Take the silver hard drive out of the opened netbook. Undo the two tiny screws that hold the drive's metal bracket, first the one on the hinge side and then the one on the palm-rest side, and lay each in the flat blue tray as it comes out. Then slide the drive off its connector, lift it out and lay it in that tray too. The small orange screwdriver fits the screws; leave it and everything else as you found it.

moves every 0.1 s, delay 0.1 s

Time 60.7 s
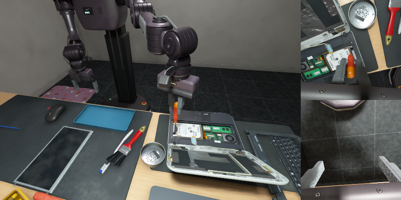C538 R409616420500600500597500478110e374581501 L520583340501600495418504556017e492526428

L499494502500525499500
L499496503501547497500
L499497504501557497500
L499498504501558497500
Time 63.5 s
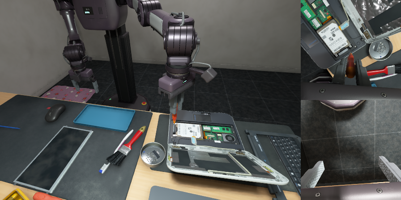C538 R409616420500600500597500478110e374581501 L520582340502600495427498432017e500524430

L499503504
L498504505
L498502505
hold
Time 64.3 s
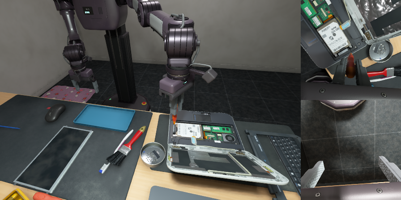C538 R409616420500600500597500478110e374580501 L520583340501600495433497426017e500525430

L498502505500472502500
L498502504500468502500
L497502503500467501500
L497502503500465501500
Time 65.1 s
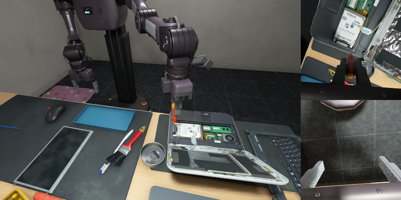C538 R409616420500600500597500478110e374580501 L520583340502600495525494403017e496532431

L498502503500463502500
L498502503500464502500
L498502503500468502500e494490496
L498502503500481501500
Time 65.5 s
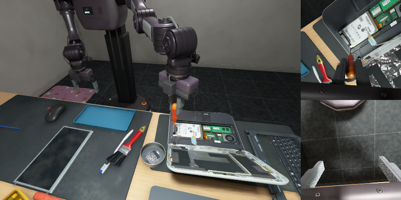C538 R409616420500600500597500478110e374580501 L520583340501600495571495430017e494532430

L498502503500493500500
hold
hold
L499502502500486501500
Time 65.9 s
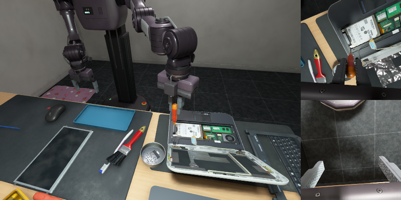C538 R409616420500600500597500478110e374581501 L520583340502600495578496438017e493530430

L499502501499471502500
L499502502499458502500
L499502502499449502500e498491498
L499502503499443503500e500499500
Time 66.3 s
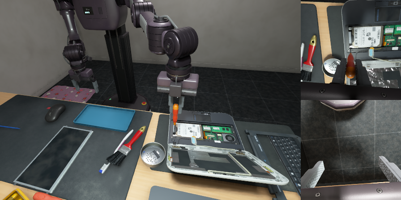C538 R409616420500600500597500478110e374581501 L520583340501600495598498482017e493525428

L499502503499441503500e500501501
L499502503499440503500e500500500
L499502503499444502500e499499500
L499502503499465501500
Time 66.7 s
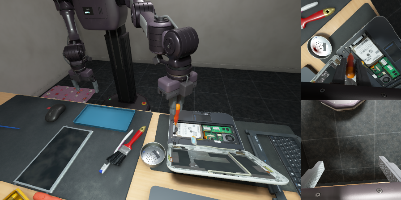C538 R409616420500600500597500478110e374581501 L520583340501600495577502564017e493525428

hold
hold
L498502504500475501500e499499500
L498502504499451502500e499499499
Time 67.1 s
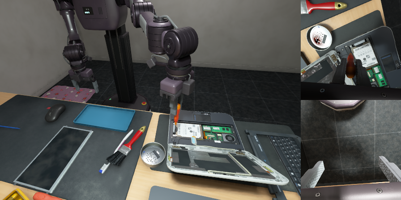C538 R409616420500600500597500478110e374581501 L520583340501600495559503581017e493525428

L498502504499443503500e498499500
L498502504499442503500e500497499
L498502503499442503500e500497499
L498502503500442503500e500499501
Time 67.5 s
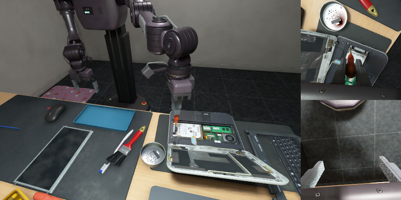C538 R409616420500600500597500478110e374580501 L520583340501600495477506597017e492525428

L498502503499441503500e502500499
L498502504499442503500e499500500
L498502503499442503500e499498500
L498502503499441503500e501497499
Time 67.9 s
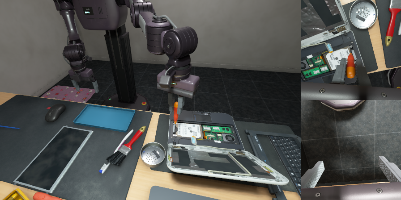C538 R409616420500600500597500478110e374581501 L520583340502600495411504545017e492525428

L499502503499442503500e501496499
L499502503499446503500e499492499
L498502503499466502500
L498502503500488501500
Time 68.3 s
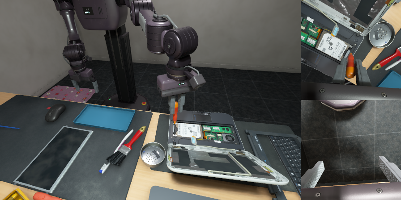C538 R409616420500600500597500478110e374581501 L520583340501600495406500466017e492523428

hold
hold
hold
hold
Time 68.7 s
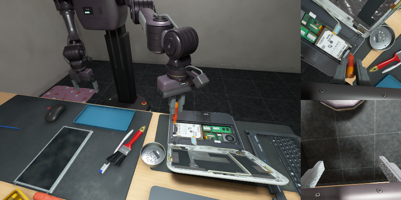C538 R409616420500600500597500478110e374581501 L520583340501600495407499462017e492522428

hold
hold
L498498503
L498494502500503500500
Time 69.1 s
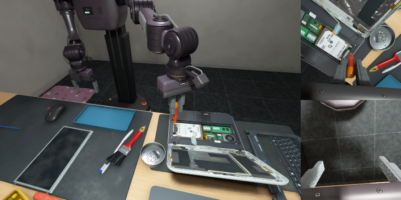C538 R409616420500600500597500478110e374581501 L520583340501600495407499462017e492522428

L498494502500523499500
L498496504500545498500e502517504
L498498505500555497500
L499498505501557497500
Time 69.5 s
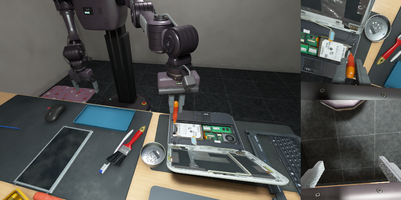C538 R409616420500600500597500478110e374581501 L520582339501600495400501507017e493525428

L499498504501556497500
L499498503500556498500
L498499504501556498500
L498499504501556497500
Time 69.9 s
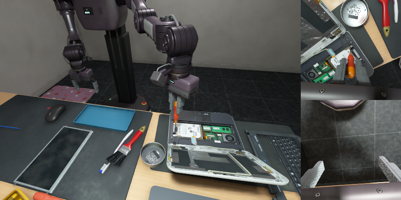C538 R409616420500600500597500478110e374581501 L520582340501600495441505581017e495531430

L499499503501556497500e510483500
L499498503501556498500
L499497504501557498500
L498498504501557498500e502489499
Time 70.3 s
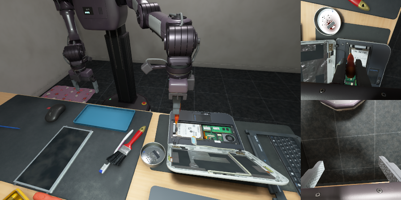C538 R409616420500600500597500478110e374581501 L520582340502600495523504597017e499526430

L498498504501556498500e500496500
L498498503500556497500e499500499
L499498504500556497500e500499499
L499499504501556497500e499497499
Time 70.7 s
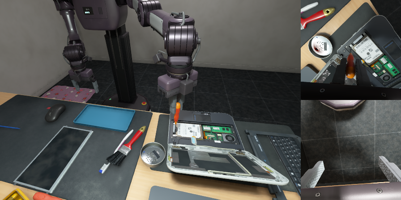C538 R409616420500600500597500478110e374581501 L520582339501600495589501545017e500524430

L499499504501557497500e499497499
L498498503501557497500e498498500
L499498503501557497500e497499499
L498498503500556497500
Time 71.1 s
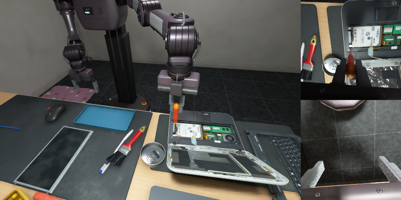C538 R409616420500600500597500478110e374581501 L520582340501600495592497462017e500524430

L498498504500556497500e500497498
L499498504500557497500e499500498
L498499503501557497500e497500499
L498498503501557497500e497499499
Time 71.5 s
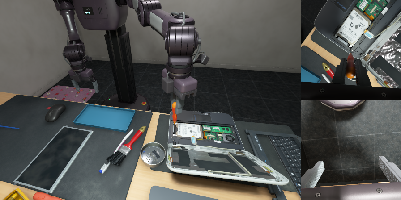C538 R409616420500600500597500478110e374581501 L520582340501600495531495405017e500524430

L498498503500557497500e499498499
L498498504500557497500e500497498
L498499504501556497500e499497499
L498498503501556497500e498498499
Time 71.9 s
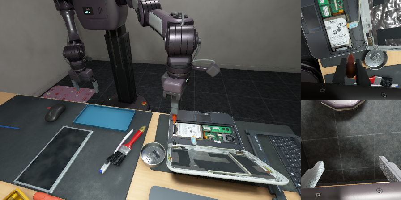C538 R409616420500600500597500478110e374580501 L520582339501600495448497415017e499524430

L498498503500557497500
L498498504500553498500e501492498
L499498504500533499500e500496499
hold
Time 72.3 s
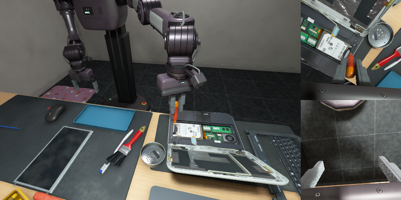C538 R409616420500600500597500478110e374581501 L520582339501600495403500477017e500522430

L498498504
L498498504500500500500
hold
hold
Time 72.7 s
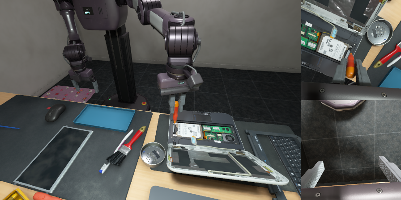C538 R409616420500600500597500478110e374581501 L520582339501600495402500481017e500523430

L498501505
L498503506
L499503505
L499501504500499500500
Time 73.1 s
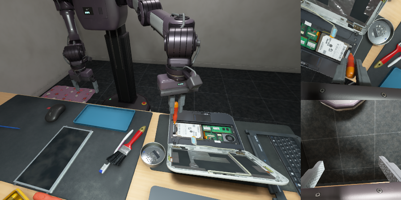C538 R409616420500600500597500478110e374581501 L520583340501600495402500481017e500524430

L498502504500490500500
L498502503500478500500
L498502503500468501500
L498502503499463502500
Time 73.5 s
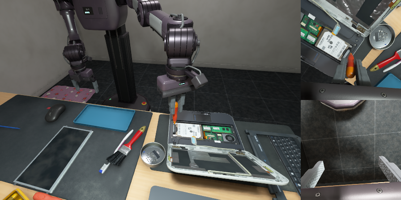C538 R409616420500600500597500478110e374581501 L520583340501600495408499460017e499525430

L498501504499459502500
L498501503499456502500
L498502503500454502500
L498502503499452502500
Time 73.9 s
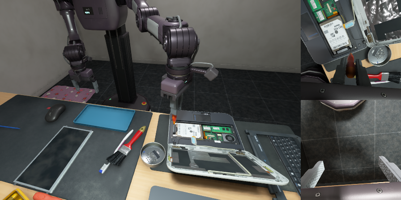C538 R409616420500600500597500478110e374581501 L520583340501600495450496414017e498530431

L498502503499451502500
L498501502499450503500e491491495
L499501502499448503500
L498502502499447503500
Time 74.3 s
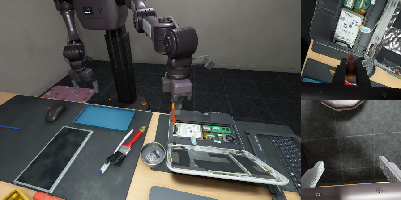C538 R409616420500600500597500478110e374581501 L520583340501600495522495403017e494531430

L498502503499447503500
L499501503499447502500e498491497
L499501503500446503500e502495499
L499501503499445503500e501497499
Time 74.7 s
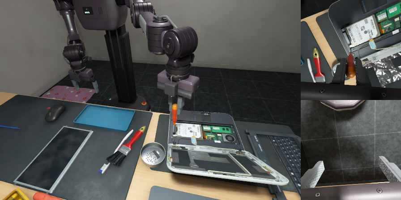C538 R409616420500600500597500478110e374581501 L520583340501600495585496448017e492525428

L499501503499445502500e499498500
L499501503499446502500e501498499
L499501503499446503500e501497500
L499501504499446503500e500499500
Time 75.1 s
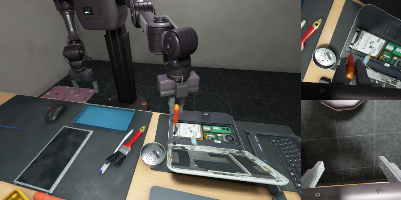C538 R409616420500600500597500478110e374581501 L520584339501600495596500527017e493525428

L499500505499446503500e500501500
L499500505500446502500e500498500
L499500504500446502500e501495499
L499500505500446503500e500496500
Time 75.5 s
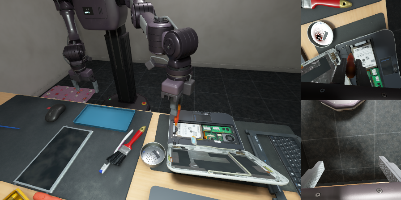C538 R409616420500600500597500478110e374581501 L520584339501600495546504589017e493526428

L499500505499446503500e500497499
L498500505500446503500e500498500
L498500505500446503500e500496499
L498500505500447503500e501496499
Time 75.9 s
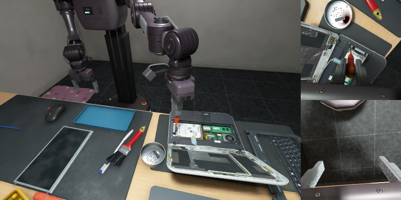C538 R409616420500600500597500478110e374581501 L520584339501600494466506594017e493526428

L497500505500447503500e500496499
L497500505500446503500e500496499
L497500505500446503500e500496499
L497500505500446503500e501496499
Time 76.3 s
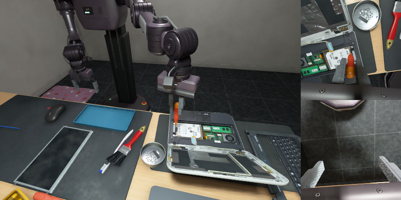C538 R409616420500600500597500478110e374581501 L520584339502600494408504539017e492525428

L497500505500446504500e501493499
L497500505500450504500e501492499
L497500505500469503500e500494499
hold
